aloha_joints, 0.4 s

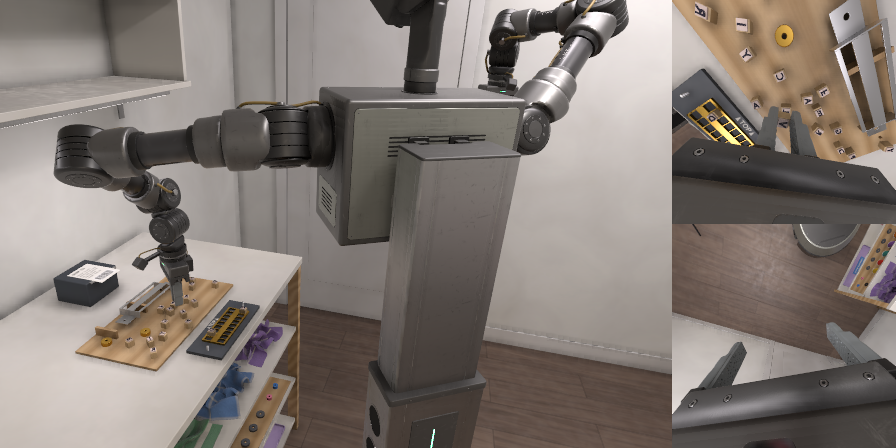R joints -18 135 23 113 -70 38 136, 418 -447 491, 0 0 -100, 0 100 0, 110. L joints 69 75 -109 110 -54 -18 46, 328 492 76, 0 1 -100, 96 26 1, 17. Torso joints 867. Base. Camera -763 423 742, 87 -29 -39, -29 -95 4
[1.208, 1.307, -1.910, 1.928, -0.939, -0.320, 0.802, 0.16, -0.311, 2.350, 0.405, 1.971, -1.218, 0.657, 2.378, 1.00, 0.867, 0.000, 0.000, 0.000]

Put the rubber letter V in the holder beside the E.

[1.181, 1.087, -1.938, 2.181, -1.050, -0.542, 1.844, 0.12, -0.309, 2.351, 0.405, 1.970, -1.219, 0.659, 2.377, 1.00, 0.867, 0.000, 0.000, 0.000]
